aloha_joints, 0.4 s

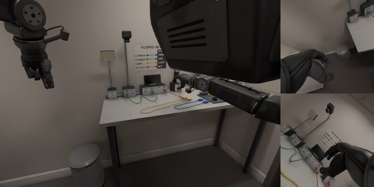R joints -23 7 0 124 0 -17 0, 461 -213 966, 72 -5 -69, 69 11 71, 30, tips 12 18 104, 20 61 105, 5 61 105, -8 33 56, -18 33 50. L joints 71 100 -78 135 65 -69 61, 363 385 1073, -18 -7 -98, -92 -33 19, 26, tips 13 -20 104, 20 -59 105, 5 -59 105, -9 -34 56, -18 -33 50. Torso joints 829. Base. Camera -96 247 1164, 88 -35 -33, -38 -92 -4
[1.247, 1.743, -1.367, 2.353, 1.135, -1.208, 1.058, 0.32, 0.013, -0.020, 0.104, 0.020, -0.059, 0.105, 0.005, -0.059, 0.105, -0.009, -0.034, 0.056, -0.018, -0.033, 0.050, -0.406, 0.117, 0.002, 2.156, -0.002, -0.301, -0.001, 0.38, 0.012, 0.018, 0.104, 0.020, 0.061, 0.105, 0.005, 0.061, 0.105, -0.008, 0.033, 0.056, -0.018, 0.033, 0.050, 0.829, 0.000, 0.000, 0.000]

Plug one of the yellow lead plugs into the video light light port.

[1.247, 1.743, -1.367, 2.354, 1.134, -1.208, 1.059, 0.32, 0.013, -0.020, 0.104, 0.020, -0.059, 0.105, 0.005, -0.059, 0.105, -0.009, -0.034, 0.056, -0.018, -0.033, 0.050, -0.406, 0.117, 0.002, 2.157, -0.001, -0.301, -0.001, 0.37, 0.012, 0.018, 0.104, 0.020, 0.061, 0.105, 0.005, 0.061, 0.105, -0.008, 0.034, 0.056, -0.018, 0.033, 0.050, 0.829, 0.015, -0.106, -0.085]
